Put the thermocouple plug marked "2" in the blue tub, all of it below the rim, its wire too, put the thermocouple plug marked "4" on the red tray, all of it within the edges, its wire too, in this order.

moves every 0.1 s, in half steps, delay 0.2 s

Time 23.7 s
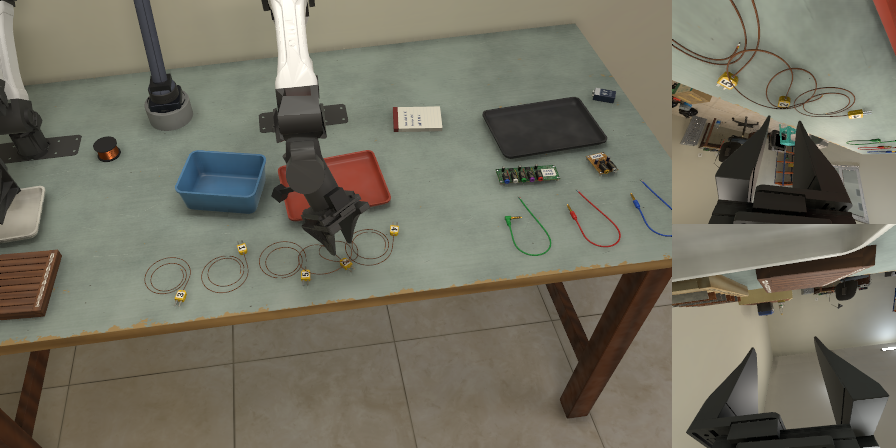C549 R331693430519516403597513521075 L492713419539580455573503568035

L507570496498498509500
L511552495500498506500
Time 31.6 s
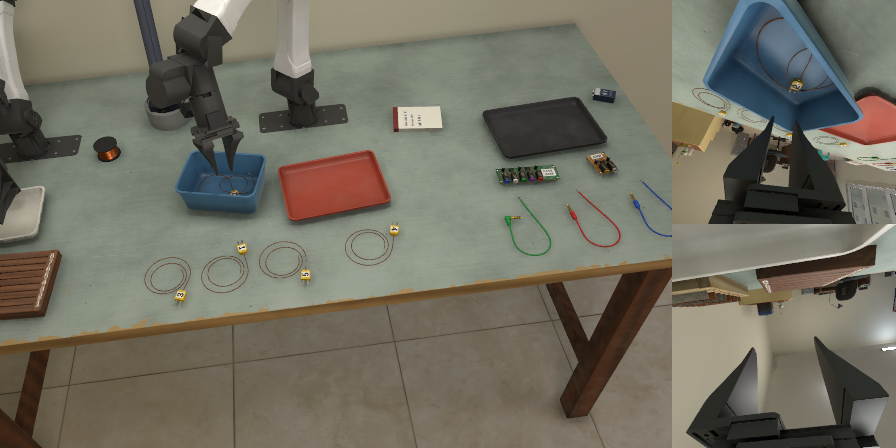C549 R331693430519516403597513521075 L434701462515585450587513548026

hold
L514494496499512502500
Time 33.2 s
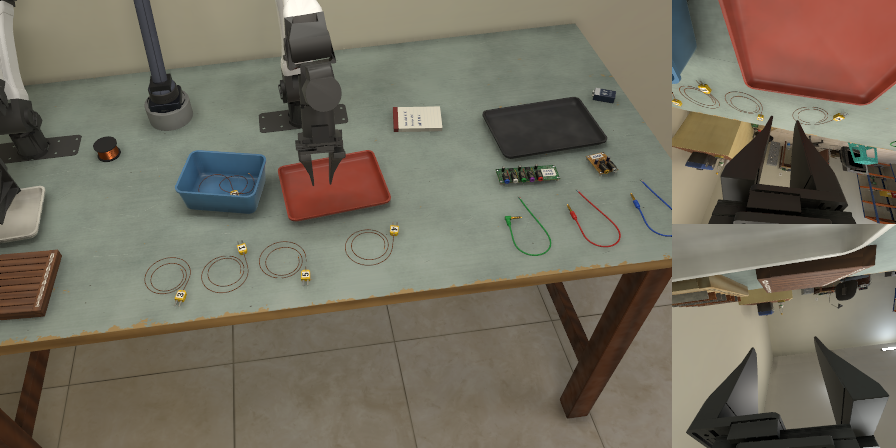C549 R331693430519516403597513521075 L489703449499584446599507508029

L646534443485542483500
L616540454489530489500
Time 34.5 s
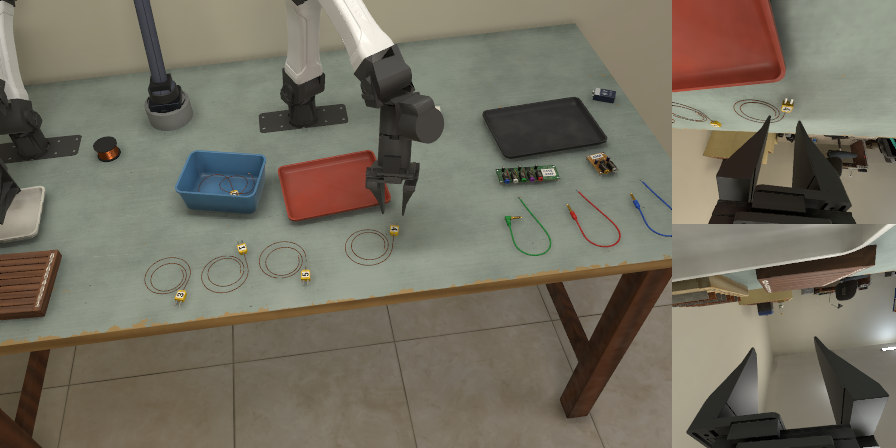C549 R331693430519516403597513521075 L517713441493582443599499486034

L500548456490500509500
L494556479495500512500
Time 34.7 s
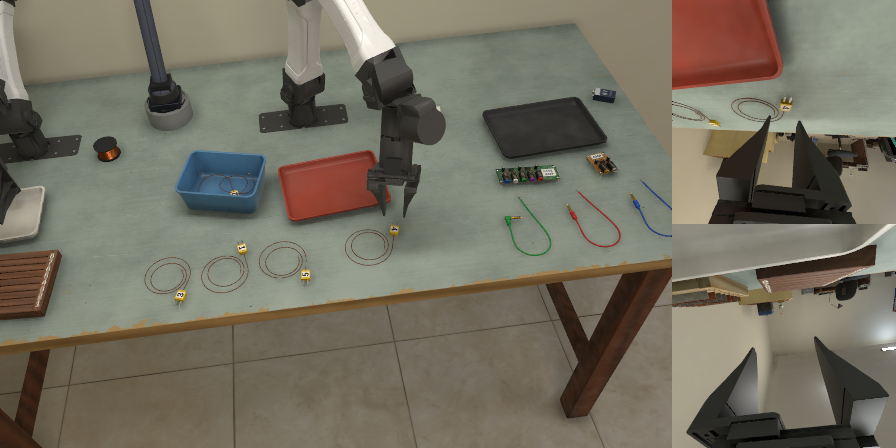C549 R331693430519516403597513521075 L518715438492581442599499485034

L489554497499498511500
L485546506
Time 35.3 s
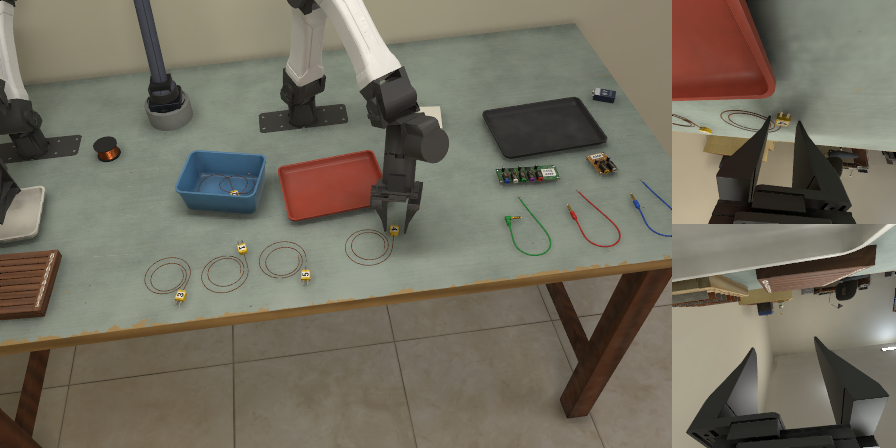C549 R331693430519516403597513521075 L518721437490580441599502486034

hold
L488520503502500508500
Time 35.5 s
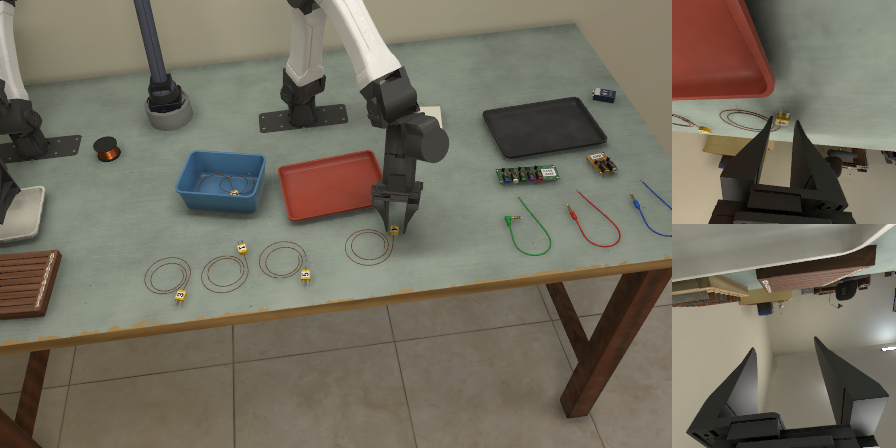C549 R331693430519516403597513521075 L518721437490580440599502486015

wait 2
L486484510504500507500
L481448515
L477416529508504506500
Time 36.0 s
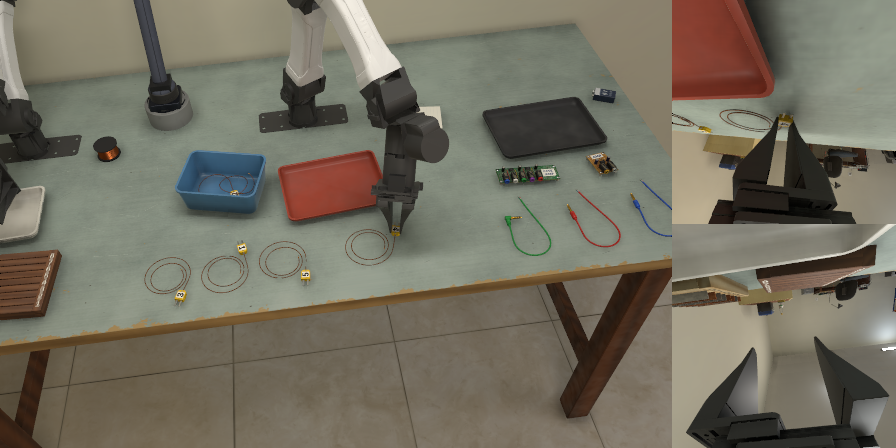C549 R331693430519516403597513521075 L518721437490580440599502486015

L468386544511506503500
L464370558510508497500
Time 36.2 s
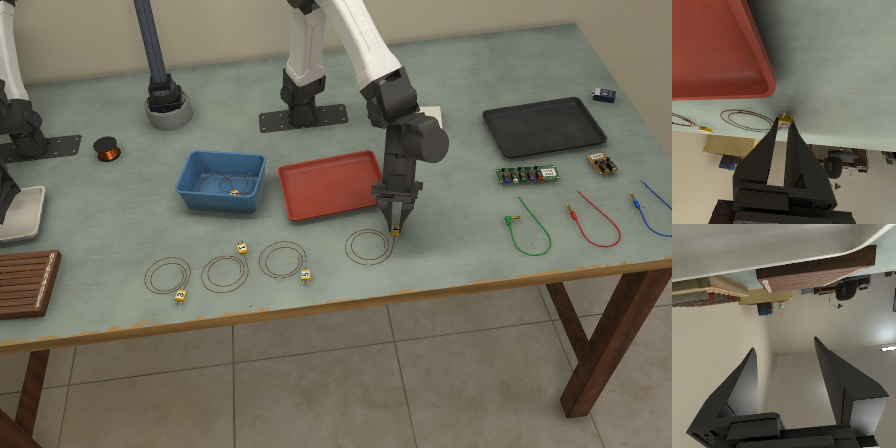C549 R331693430519516403597513521075 L516720438488581443599504486015

L453378577511510493500
L436412607515512494500
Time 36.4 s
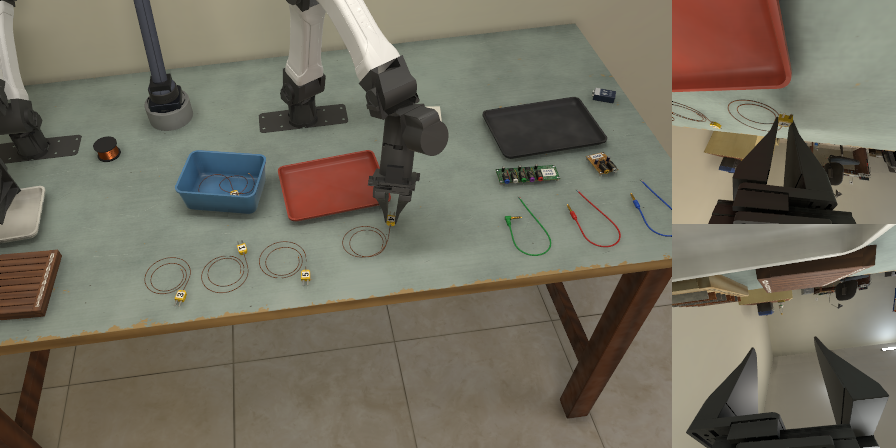C549 R331693430519516403597513521075 L515711440488582443599504485015

L421450629522512496500
L410480641523512500500
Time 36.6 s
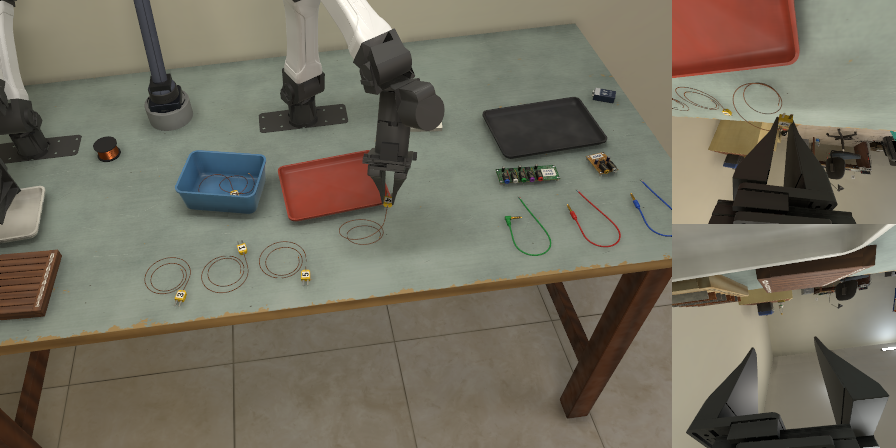C549 R331693430519516403597513521075 L512702444489582443599502483015

L404506649525512501500
L408518641
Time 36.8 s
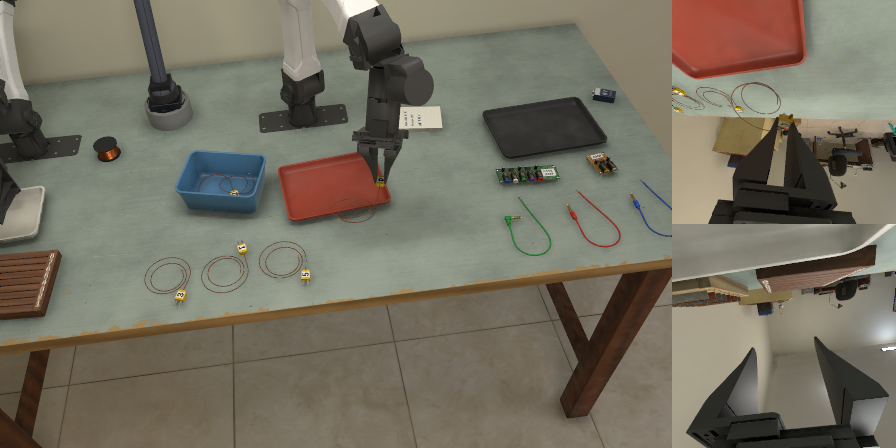C549 R331693430519516403597513521075 L508698452490583445598500482015

L420520626516508500500
L437518602
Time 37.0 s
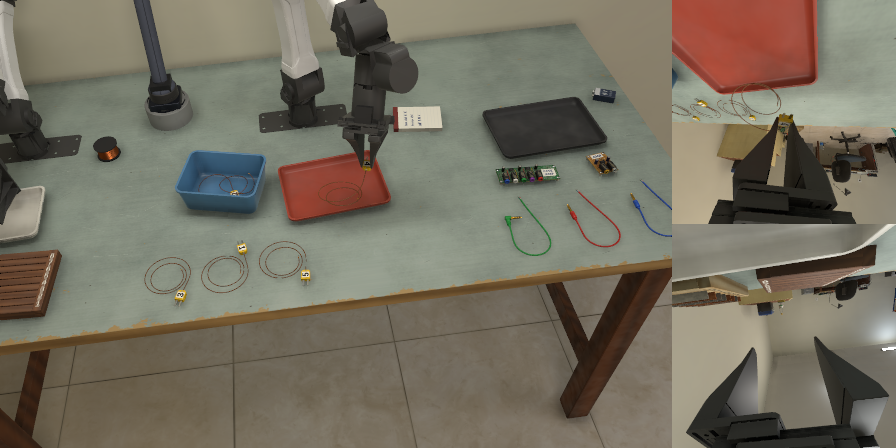C549 R331693430519516403597513521075 L502699462488585449598502480015

L455520577510504497500
L473518551
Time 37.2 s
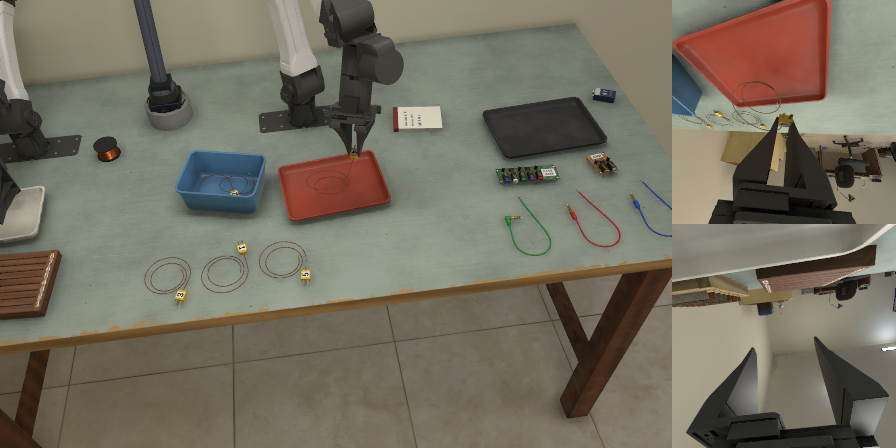C549 R331693430519516403597513521075 L497699470488586450598502479015

hold
hold
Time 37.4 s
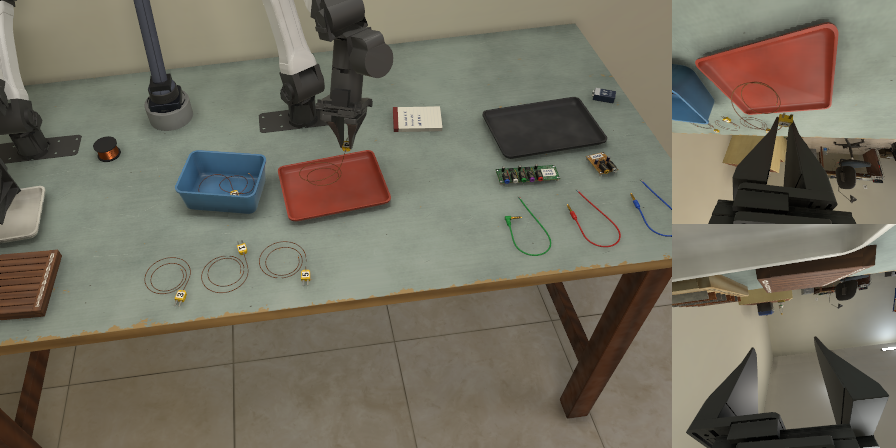C549 R331693430519516403597513521075 L494700474488586451598501479015

L494510514504502499500
hold
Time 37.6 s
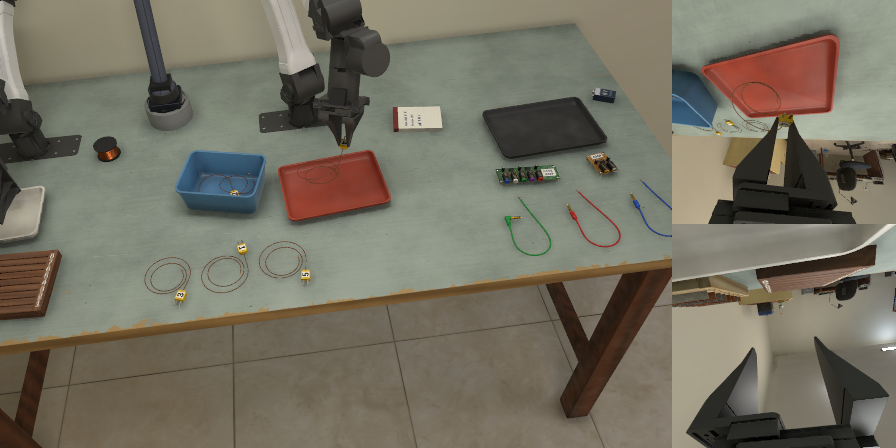C549 R331693430519516403597513521075 L494700474488587452598501479015

hold
hold
hold
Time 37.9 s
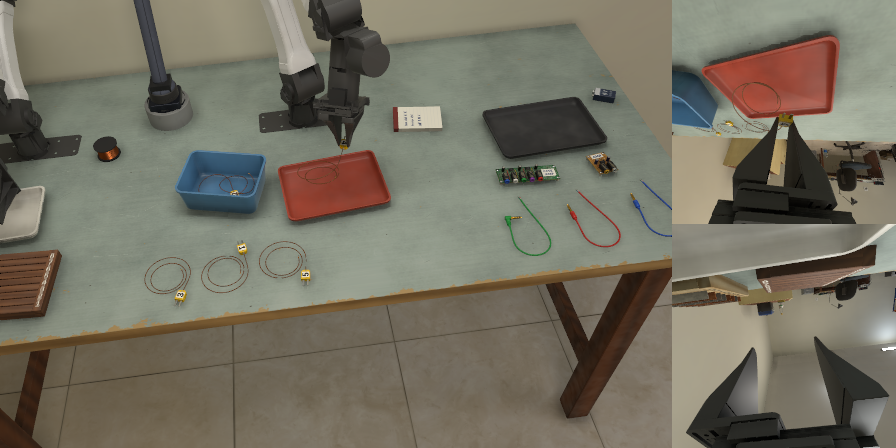C549 R331693430519516403597513521075 L494701475488587452598502479015

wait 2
L508520490493502498500
L517536472485502498500
L520558468479502498500
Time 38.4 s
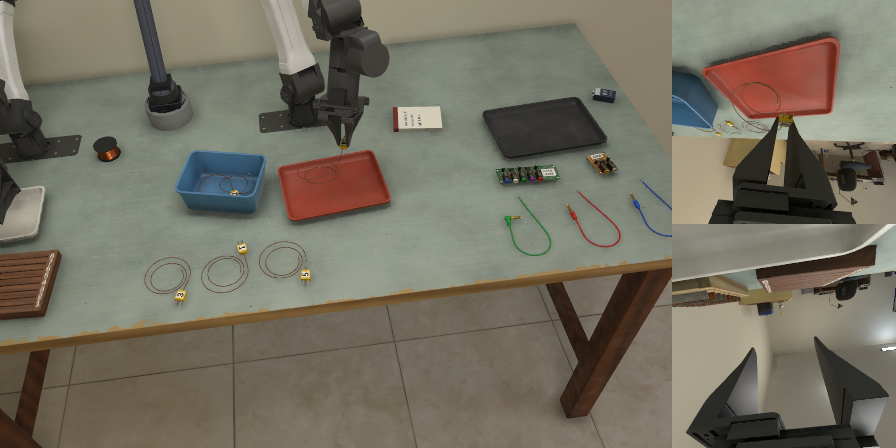C549 R331693430519516403597513521075 L494701475488587452598502479015

L520574468477502498500
L515580477481500499500
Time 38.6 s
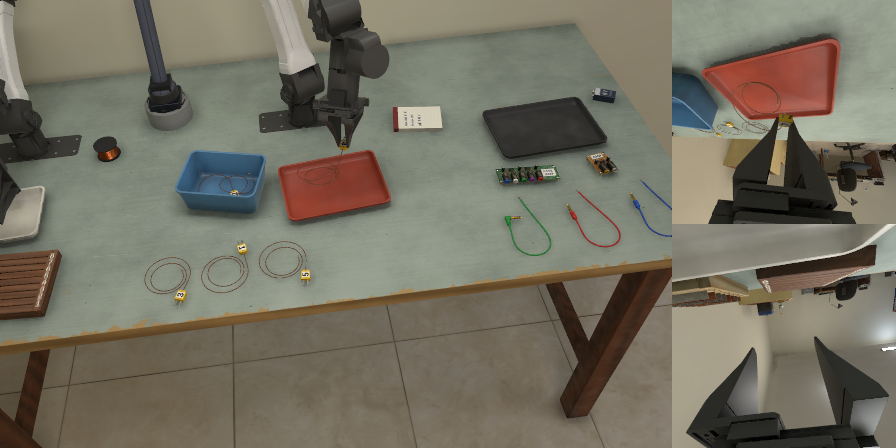C549 R331693430519516403597513521075 L494703475488586451598501479015

L508576485487502499500
L503562489492502500500
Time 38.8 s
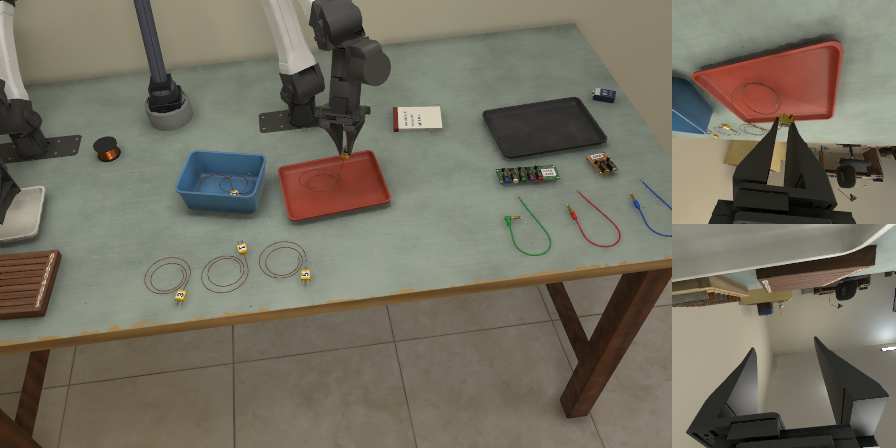C549 R331693430519516403597513521075 L495709474488585448598501479015

L501546489494502500500
L500536494496502501500
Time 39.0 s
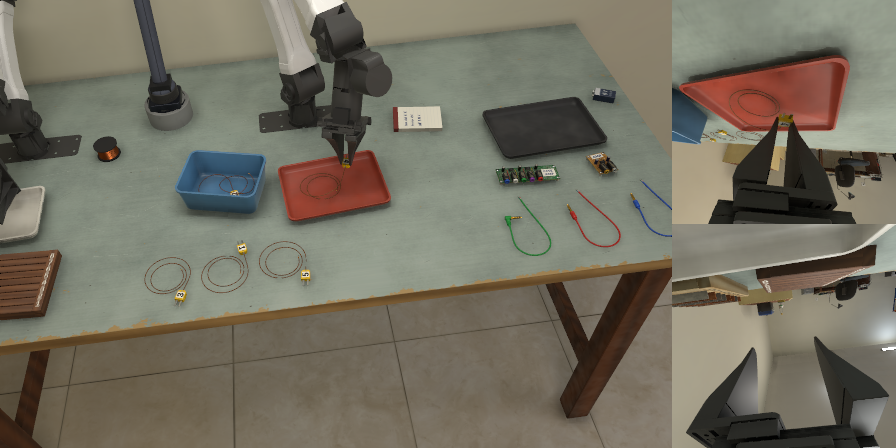C549 R331693430519516403597513521075 L495714474487584447598502480015

L499528496
L497520497499502502500
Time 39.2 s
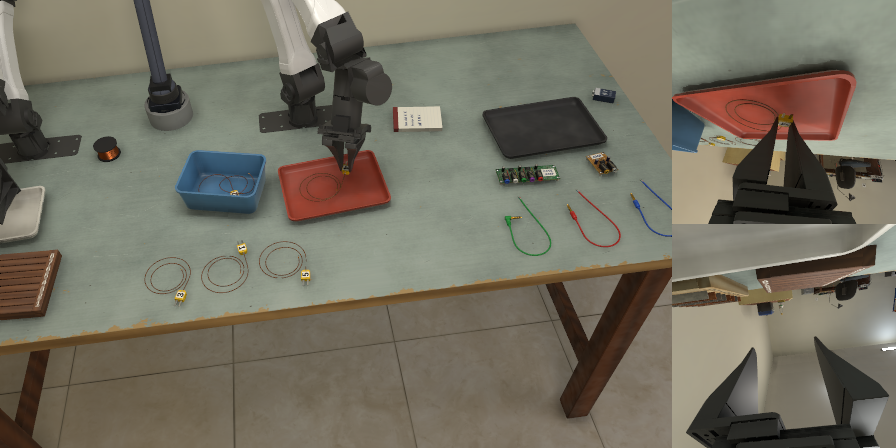C549 R331693430519516403597513521075 L495718474487584447598502479015

hold
hold
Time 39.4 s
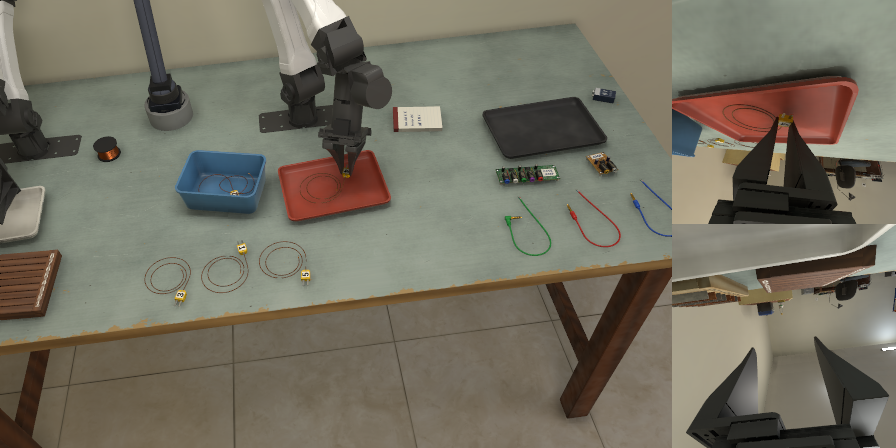C549 R331693430519516403597513521075 L495719474487584447598502479015

hold
L496508499499502502511
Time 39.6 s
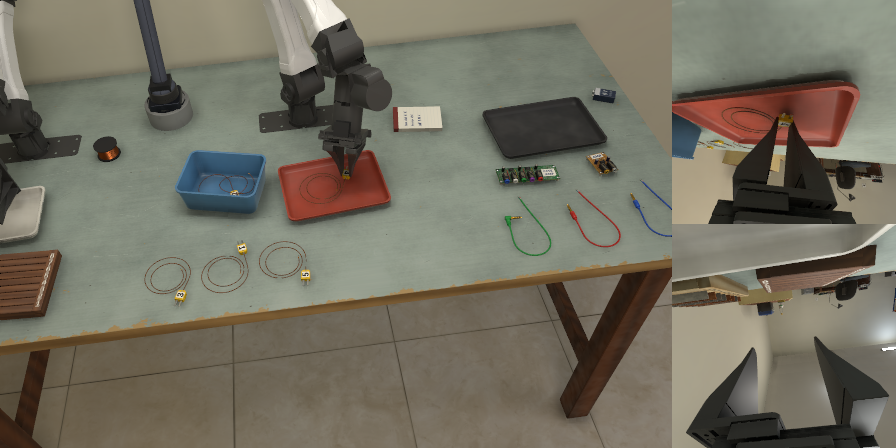C549 R331693430519516403597513521075 L495720473487584447598502479015

hold
hold
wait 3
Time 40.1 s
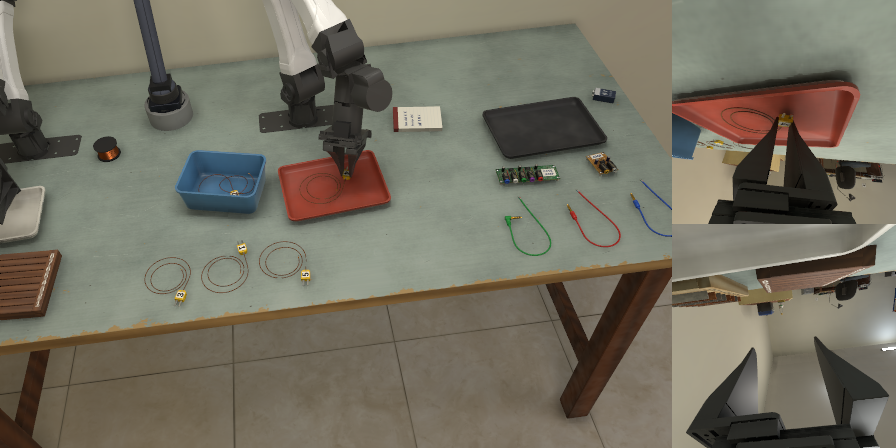C549 R331693430519516403597513521075 L495720473487584447598502479015

hold
hold
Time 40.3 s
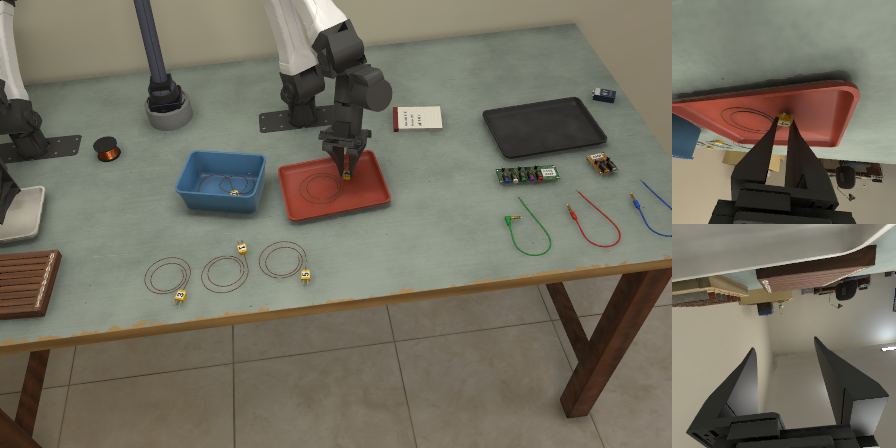C549 R331693430519516403597513521075 L495720473487584447598502479026

L494504500
L488482509502504506500
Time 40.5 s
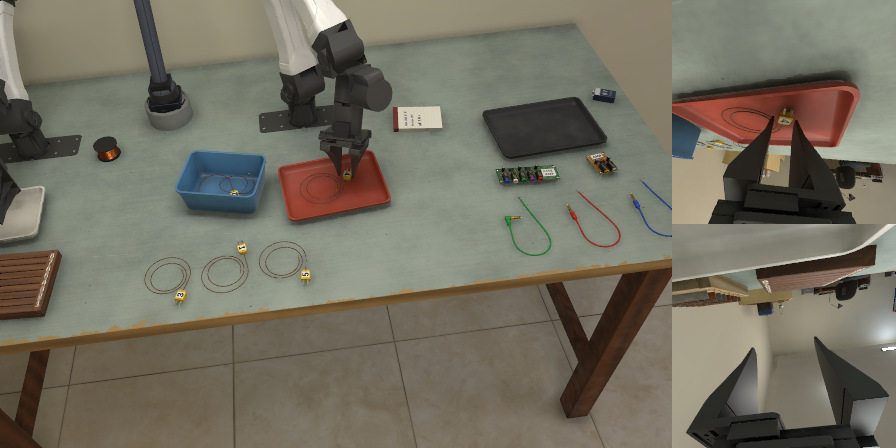C549 R331693430519516403597513521075 L495720473487584447598502479026

L481456522507506509513
L478428535507508511500
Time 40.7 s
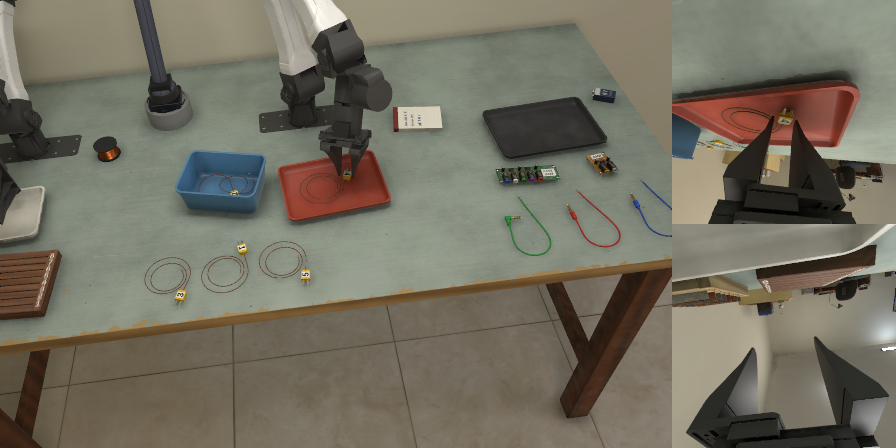C549 R331693430519516403597513521075 L495720473487584447598502479026

L486398539502508508531
L493384543
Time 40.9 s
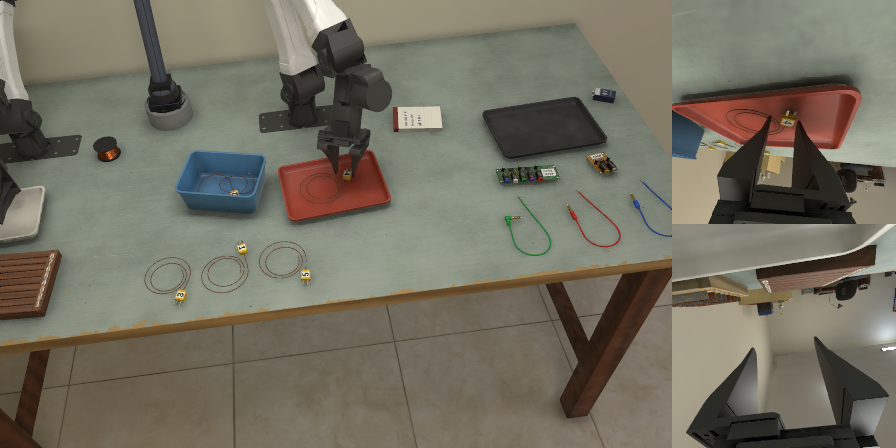C549 R331693430519516403597513521075 L494718475485585450598505479039

L497390549497506503513
L500408544497504503500
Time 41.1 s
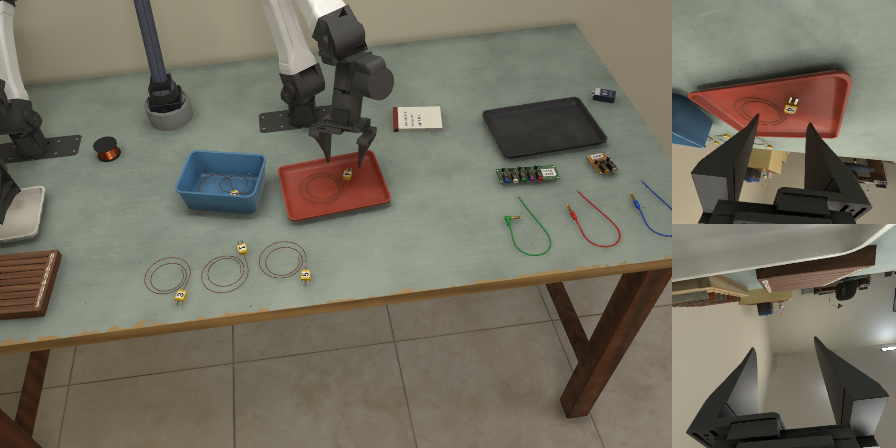C549 R331693430519516403597513521075 L495709477486584448598503479064

L505428532496502501500
L501452520496502501500
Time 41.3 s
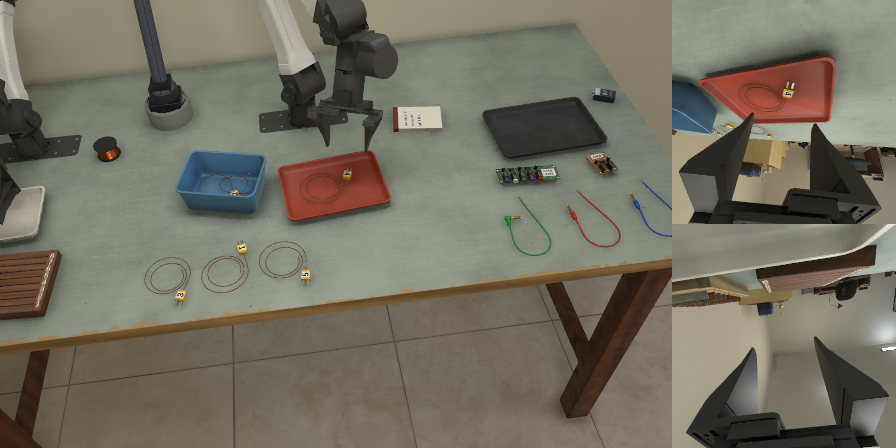C549 R331693430519516403597513521075 L496702479487584447598502479075

L498470509
hold
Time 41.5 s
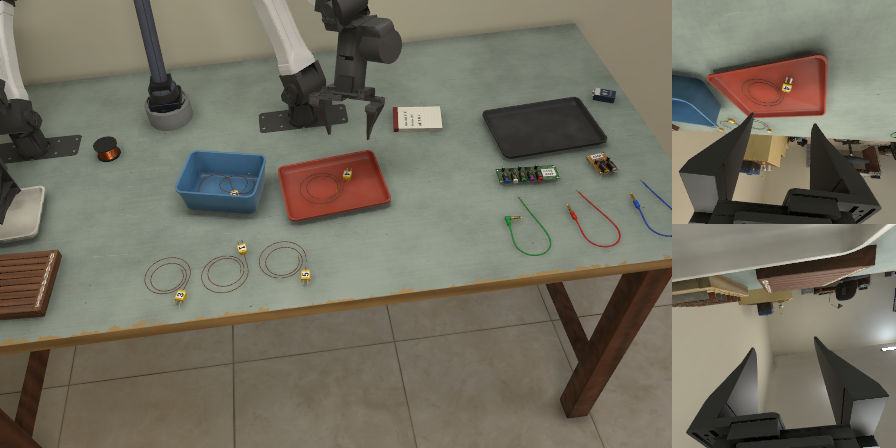C549 R331693430519516403597513521075 L497698481487584447598502480075

hold
L498484499496502499500
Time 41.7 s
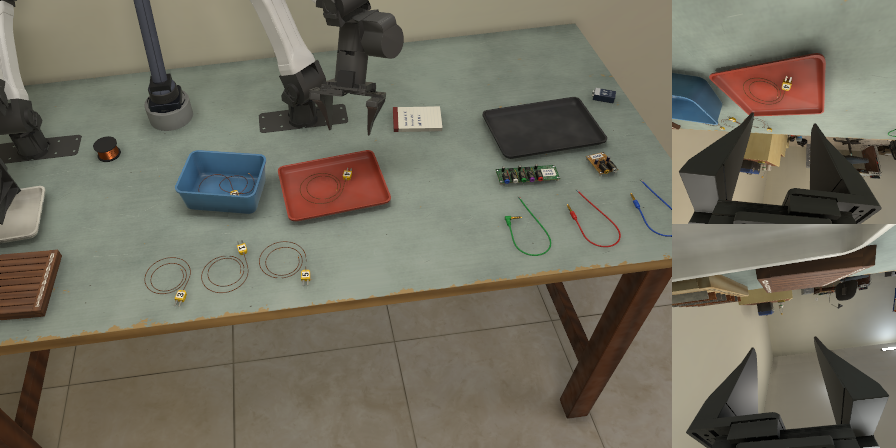C549 R331693430519516403597513521075 L497698482487584447598503479075

hold
hold
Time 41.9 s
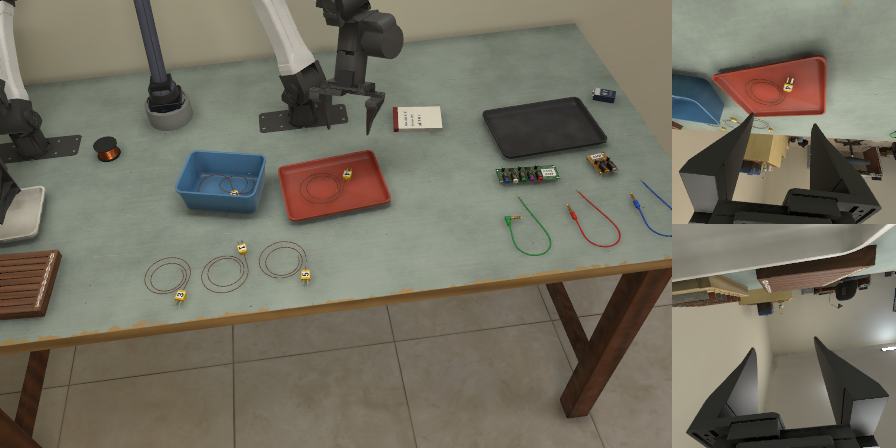C549 R331693430519516403597513521075 L497698482486584448598503479075

hold
hold
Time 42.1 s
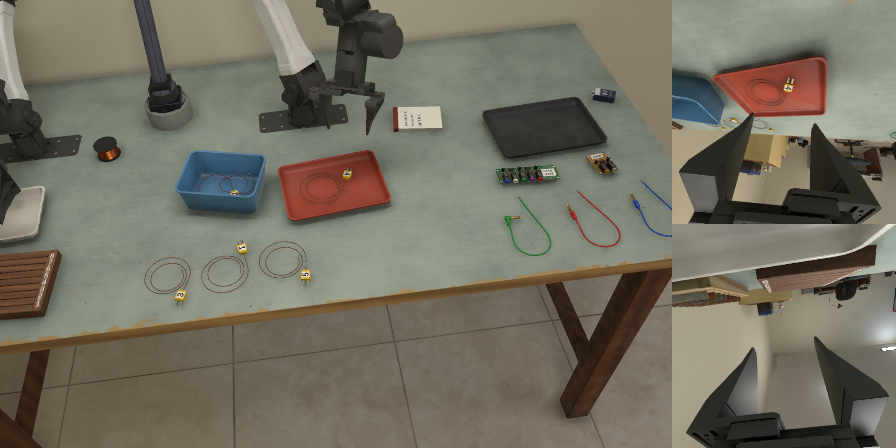C549 R331693430519516403597513521075 L497698482486584448598503479075

hold
hold
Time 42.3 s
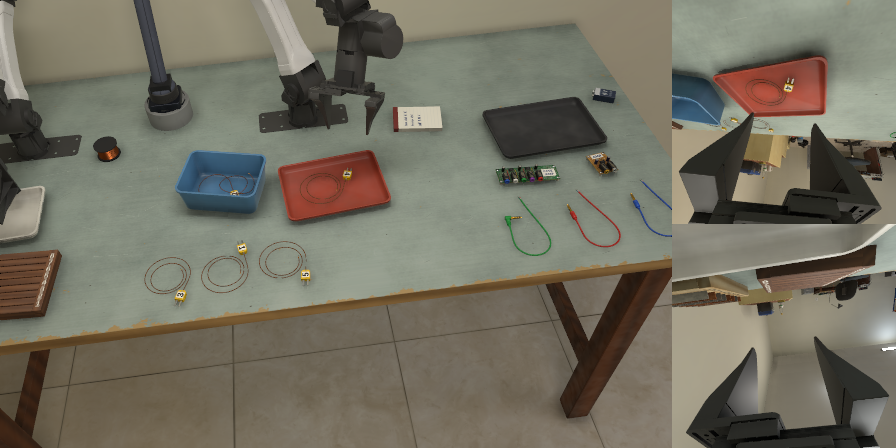C549 R331693430519516403597513521075 L497698482486584448598503479075

hold
hold
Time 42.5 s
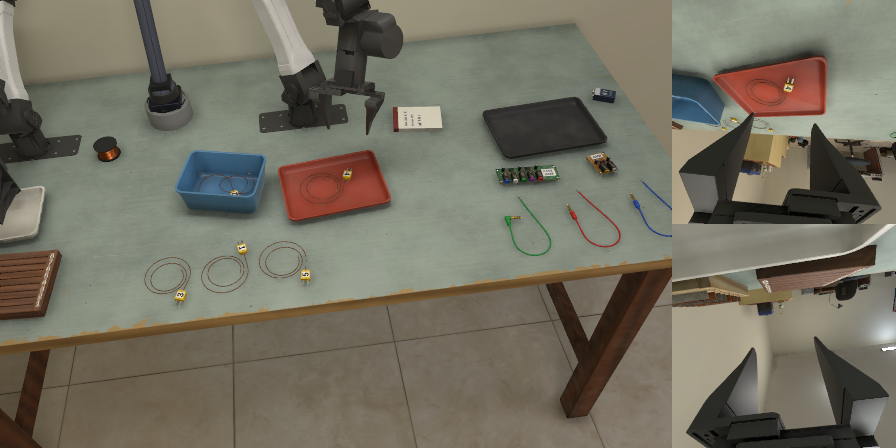C549 R331693430519516403597513521075 L497698482486584448598503479075

done
